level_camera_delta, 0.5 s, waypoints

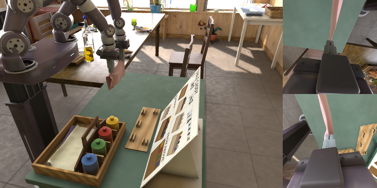R -178 502 1089, 0 100 0, 96 0 -26, 2. L -131 505 1262, 1 100 0, -97 1 25, 2. Base. Camera 1538, -1 52 85, 100 2 0

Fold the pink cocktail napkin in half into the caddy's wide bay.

R499499497500500500498 L500498497500500500498
